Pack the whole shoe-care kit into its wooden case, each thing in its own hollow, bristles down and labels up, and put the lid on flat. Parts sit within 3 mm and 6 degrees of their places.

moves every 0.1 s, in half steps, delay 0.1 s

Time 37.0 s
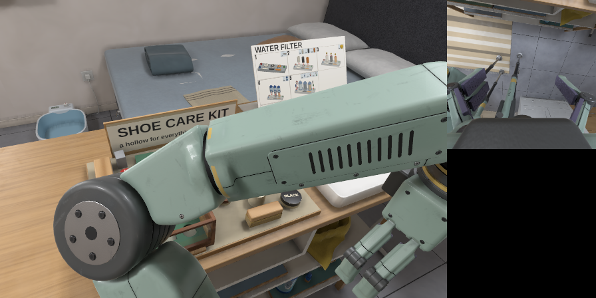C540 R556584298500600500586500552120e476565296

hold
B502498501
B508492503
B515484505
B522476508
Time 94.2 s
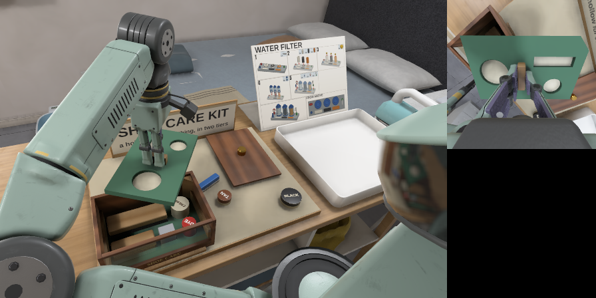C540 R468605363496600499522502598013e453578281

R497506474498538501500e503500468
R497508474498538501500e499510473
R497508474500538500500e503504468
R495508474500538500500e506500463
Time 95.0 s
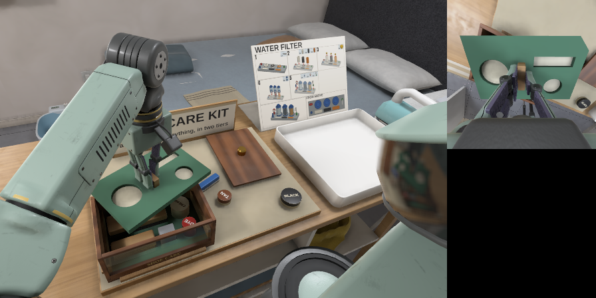C540 R467609352495600502571502570013e454579267

R495514474500538500500e505508467
R495520474500536500500e509506464
R498522480500530500500e502514472
R499524484500522500500
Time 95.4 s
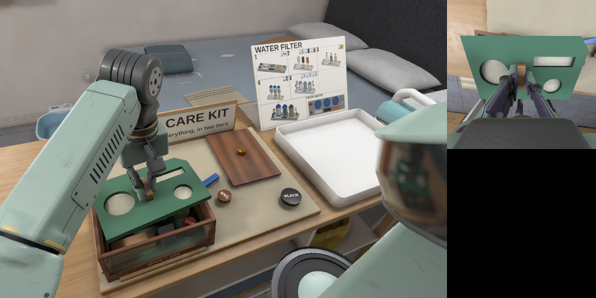C540 R466612347495600503586502551013e455581262

R498516492500512500500
R499508496500506500500
hold
hold
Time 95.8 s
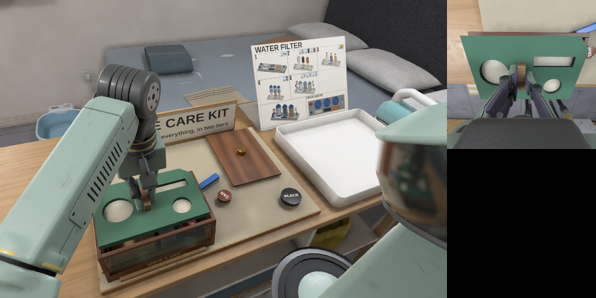C540 R466615345496600504591503541013e455584259

hold
R500502500
R500506500498502501500
R500510500
R502510499498500499500
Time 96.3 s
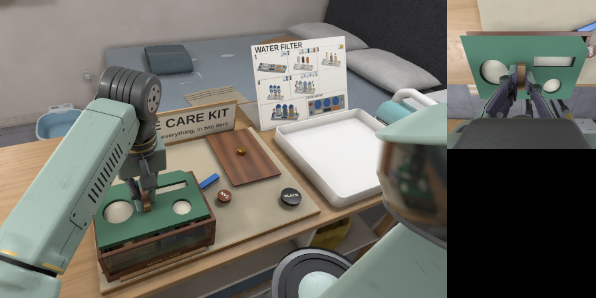C540 R466617345495600503592503540013e454585259

R504510499498500499500
R504508499
R502508499499500498500
R500510500499500496500
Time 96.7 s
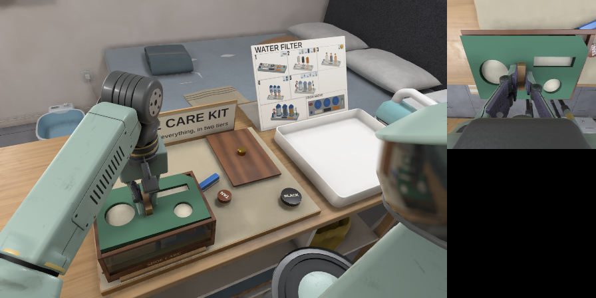C540 R466619345496600502592503540013e454586260

R498510501497500497500
R498510501e501496502
R498510501497500497500e504490499
R500510500e505490496
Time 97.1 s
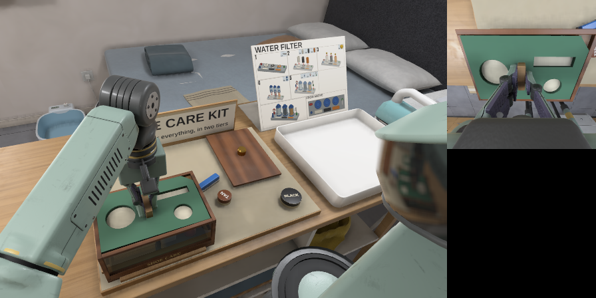C540 R466621345499600500592501540013e454585260

R500510500e505492496
R500510500e504494493
R500512500e503496495
R500512500e503496495
